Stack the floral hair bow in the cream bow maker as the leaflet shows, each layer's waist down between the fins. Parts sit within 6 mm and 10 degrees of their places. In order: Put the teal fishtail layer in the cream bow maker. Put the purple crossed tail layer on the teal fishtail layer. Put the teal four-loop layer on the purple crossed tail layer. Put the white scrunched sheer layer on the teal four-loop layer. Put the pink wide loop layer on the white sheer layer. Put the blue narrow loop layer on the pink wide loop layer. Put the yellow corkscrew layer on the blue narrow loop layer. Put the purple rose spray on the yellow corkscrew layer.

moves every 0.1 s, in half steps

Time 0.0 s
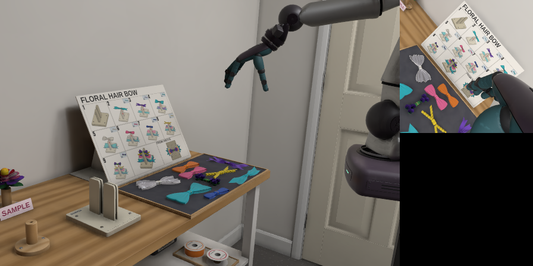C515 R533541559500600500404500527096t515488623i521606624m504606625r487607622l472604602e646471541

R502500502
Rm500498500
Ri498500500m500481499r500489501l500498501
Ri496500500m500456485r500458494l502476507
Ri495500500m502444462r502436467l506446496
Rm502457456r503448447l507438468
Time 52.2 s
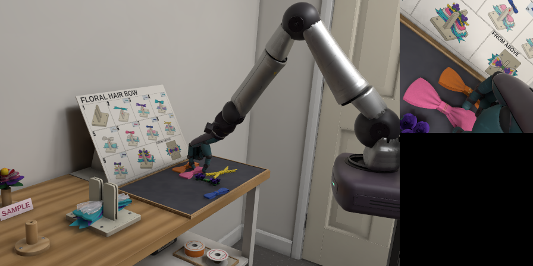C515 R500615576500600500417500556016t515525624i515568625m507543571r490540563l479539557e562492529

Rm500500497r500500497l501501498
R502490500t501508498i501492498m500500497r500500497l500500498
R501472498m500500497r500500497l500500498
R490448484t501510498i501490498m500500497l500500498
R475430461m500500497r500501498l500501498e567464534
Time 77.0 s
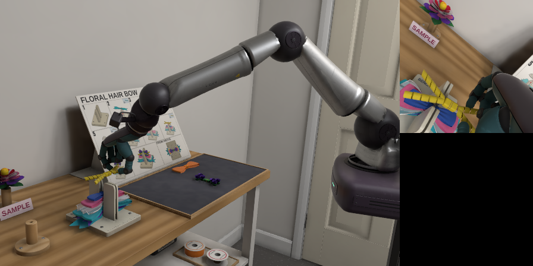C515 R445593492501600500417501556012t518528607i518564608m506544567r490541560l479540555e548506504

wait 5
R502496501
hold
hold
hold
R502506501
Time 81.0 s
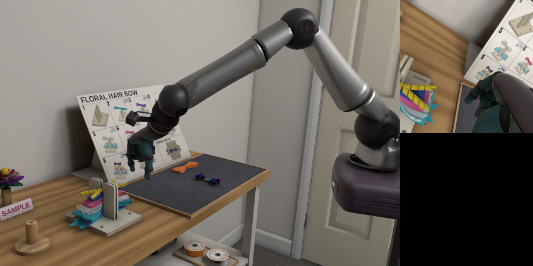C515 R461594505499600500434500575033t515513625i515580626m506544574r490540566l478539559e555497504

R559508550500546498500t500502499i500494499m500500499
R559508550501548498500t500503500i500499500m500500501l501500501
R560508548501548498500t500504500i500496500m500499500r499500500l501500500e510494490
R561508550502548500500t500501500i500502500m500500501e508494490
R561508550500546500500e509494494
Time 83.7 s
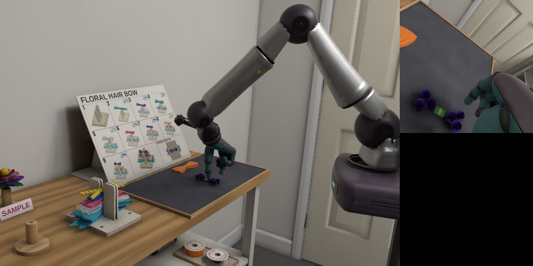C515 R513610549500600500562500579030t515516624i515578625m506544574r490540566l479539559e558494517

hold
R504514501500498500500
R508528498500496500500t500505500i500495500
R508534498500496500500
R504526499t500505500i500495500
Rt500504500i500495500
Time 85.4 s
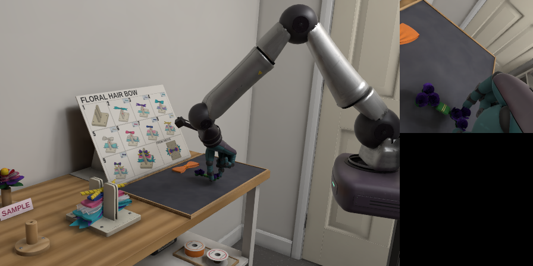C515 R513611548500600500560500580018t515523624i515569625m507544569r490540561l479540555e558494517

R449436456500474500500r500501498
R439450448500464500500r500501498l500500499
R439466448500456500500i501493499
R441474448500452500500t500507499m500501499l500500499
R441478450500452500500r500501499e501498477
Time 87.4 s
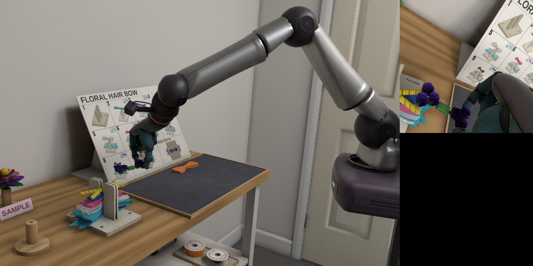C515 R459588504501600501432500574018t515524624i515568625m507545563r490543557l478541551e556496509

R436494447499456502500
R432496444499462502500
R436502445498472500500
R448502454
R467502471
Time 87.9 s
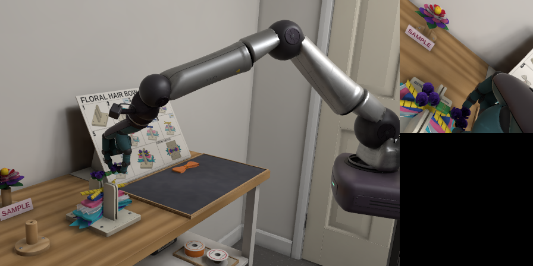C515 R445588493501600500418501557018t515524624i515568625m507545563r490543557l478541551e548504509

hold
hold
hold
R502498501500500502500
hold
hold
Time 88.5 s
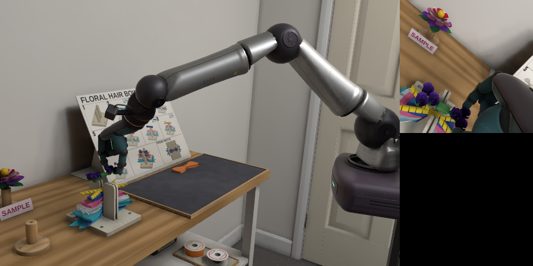C515 R444588492500600500417500557018t515524624i515568625m507545563r490543557l478541551e547506508

R502508501500498500500
R502518501500494500500
R502526501
R502526501
R502526501
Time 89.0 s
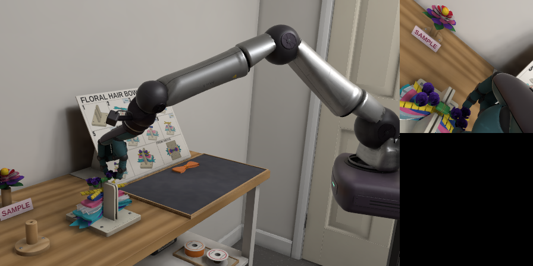C515 R444592492500600500416500554018t515524624i515568625m507545563r490543557l478541551e546507508

R502524501
R502516501
hold
R502500501
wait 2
Rt500504499i500496499
Rt501500500i500499500
Rt500498500i500502500
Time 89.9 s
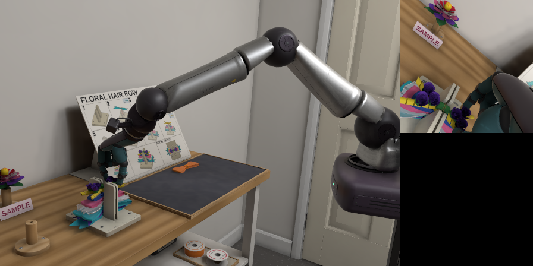C515 R444595492500600500416500554020t516522624i515569625m507545563r490543557l478541551e545509508

Rt500496500i500504500
Rt500496500i500505500
Rm500500501
Rt500498500i500503500m500499505r500498503l500499504
Rm500500506r500499503l500499503
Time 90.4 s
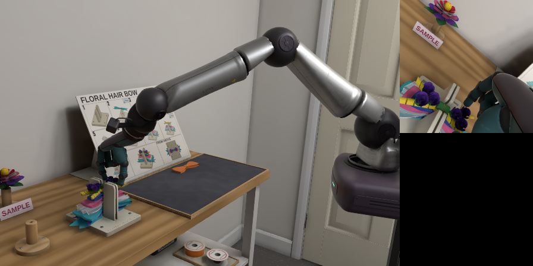C515 R444595492500600500416500554026t515518624i515575625m507544566r490542558l478541553e545509508

R502486501t500489500i500511500m500500506r500498507l500498506e503496493
R502466501t500487500i500513500m500500506
R512440507r500499505l501499504
R533418519
R560416536m499500501r500500502
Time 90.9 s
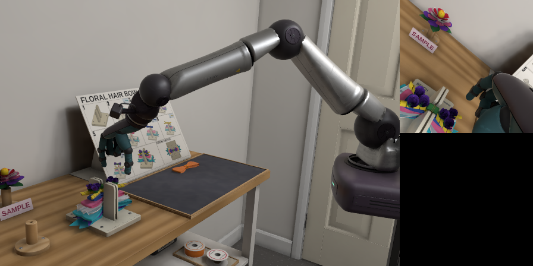C515 R447585493500600500416500554045t515506624i515588625m507544573r490540565l479539559e549504509

R585428550l500500501
R597448558m500500501
R597460558
R584470551e574444518
R562478537
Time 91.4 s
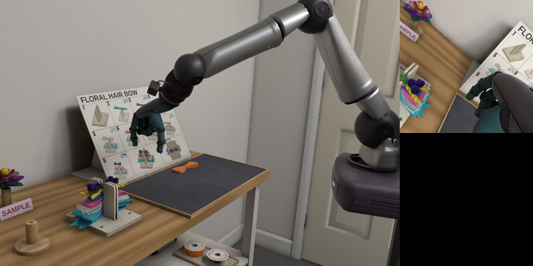C515 R465575504499600500416499554046t515505624i515588625m506544574r490540566l479539559e566487516

R540486524
hold
hold
hold
hold
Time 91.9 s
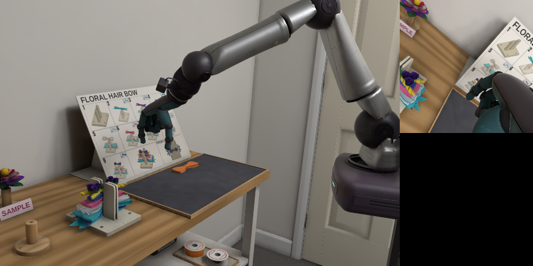C515 R469574506500600500416500554046t515505624i515588625m506544574r490540566l479539559e571484516

hold
hold
hold
hold
hold
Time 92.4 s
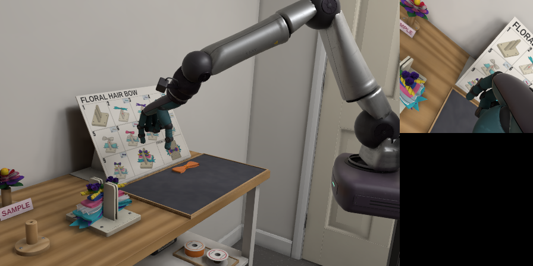C515 R469574506500600500416500554046t515505624i515588625m506544574r490540566l479539559e571484516

done
